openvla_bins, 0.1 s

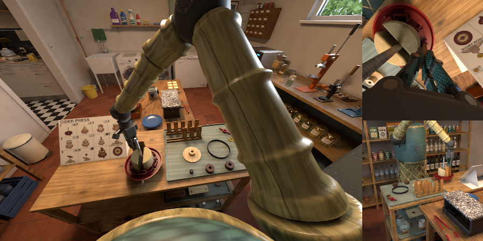R -282 134 709, -1 77 64, -71 -46 54, 8. Base. Head -8 40. Camera 743, 0 -77 -64

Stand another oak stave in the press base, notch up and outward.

128 129 129 129 128 128 1 128 128 128 128 128
